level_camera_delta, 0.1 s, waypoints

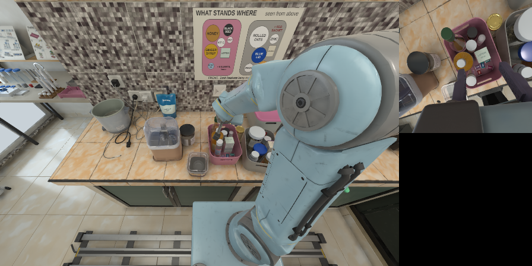R 113 447 460, 10 87 48, 98 -1 -20, 56. Base. Head 0 49. Camera 1557, 0 75 66, 100 0 0

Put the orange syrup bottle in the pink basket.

R514482483498499500504 B500500500 E498500
